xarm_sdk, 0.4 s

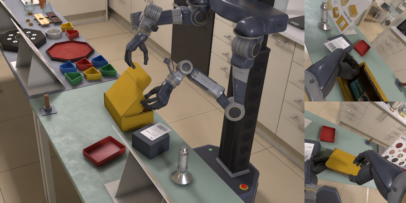R 492 -3 262, -18 16 -97, 97 -14 -20, 40, tips 15 19 125, 21 75 126, 4 74 125, -12 75 121, -28 77 109. L 517 111 135, 76 -41 -50, -33 -91 25, 1, tips 16 -36 124, 20 -52 126, 3 -53 124, -13 -52 121, -27 -54 109. Base. Camera 1152 1561 1118, -36 -77 -53, -91 41 2
right.set_servo_cartesian([492.2, -2.6, 262.3, -168.1, -7.4, 80.2])
right.set_gripper_position(355)
right.move_thumb(15.1, 19.2, 124.5)
right.move_index(21.0, 74.6, 125.5)
right.move_middle(4.3, 73.9, 125.3)
right.move_ring(-12.4, 75.0, 121.4)
right.move_little(-27.6, 76.8, 109.2)
left.set_servo_cartesian([517.3, 111.3, 134.6, 153.7, -56.2, 2.3])
left.set_gripper_position(9)
left.move_thumb(15.6, -36.1, 124.4)
left.move_index(20.2, -51.5, 125.6)
left.move_middle(3.4, -52.8, 124.2)
left.move_ring(-12.7, -51.9, 121.3)
left.move_little(-27.1, -54.3, 109.3)
base.move(0.0, 0.0, 0.0)

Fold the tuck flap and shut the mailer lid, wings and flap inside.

right.set_servo_cartesian([482.0, 12.6, 244.2, -170.3, -0.3, 93.1])
right.set_gripper_position(356)
right.move_thumb(15.2, 18.4, 124.5)
right.move_index(21.2, 74.7, 125.7)
right.move_middle(4.4, 73.4, 125.6)
right.move_ring(-12.8, 75.4, 121.2)
right.move_little(-27.6, 77.2, 109.3)
left.set_servo_cartesian([517.4, 110.2, 133.1, 153.3, -55.9, 2.2])
left.set_gripper_position(0)
left.move_thumb(18.2, -49.6, 120.2)
left.move_index(19.7, -41.2, 121.4)
left.move_middle(4.0, -47.8, 121.5)
left.move_ring(-12.7, -51.6, 121.3)
left.move_little(-27.6, -53.9, 108.8)
base.move(-0.1, 0.0, 0.0)
